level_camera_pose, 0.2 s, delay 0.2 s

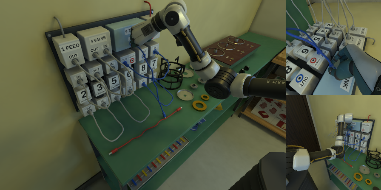R -27 304 675, -35 64 68, -80 18 -58, 3, tips 15 35 124, 16 60 125, 7 45 63, -10 43 56, -22 42 50. Base. Camera 1481, 1 67 74, 100 -1 0
R493576419465564568420518442003t500500500i500500500m500500500r500500500l500500500 B500500500

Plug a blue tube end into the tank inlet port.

R492576421465564568420518442000t502527488i505473487m500500501l500500501
